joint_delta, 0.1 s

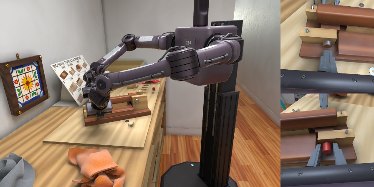R joints 95 48 -126 73 -12 56 -121, 589 -178 878, 3 84 -54, 100 -3 0, 27. L joints 89 24 -106 70 -38 33 57, 592 -28 877, -2 -70 -71, -100 3 0, 0. Torso joints 675. Base. Camera 690 861 1279, -32 -89 -32, -94 35 -4

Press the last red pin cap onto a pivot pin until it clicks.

R494499503497499499496500 L497499501498500499498500 T507 B500500500
